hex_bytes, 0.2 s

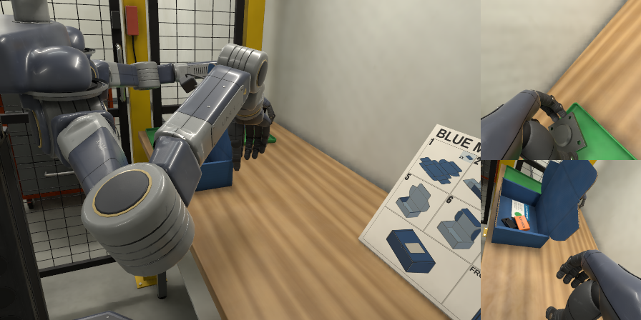R 15 297 682, 0 100 0, 20 0 98, 46, tips 14 17 124, 21 78 125, 4 77 125, -13 77 122, -27 80 109. L 93 407 1270, 0 100 0, -99 0 -11, 53, tips 15 -10 125, 24 -78 126, 7 -79 125, -9 -40 59, -21 -39 54. Base. Camera 1321, 2 40 91, 100 -6 0

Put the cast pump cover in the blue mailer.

8047FD7FE8008008008648008008008008008008008008008008008008008008008048047E28008008009918008008008008008008008008008017FA7F07FB7F37EF800800800
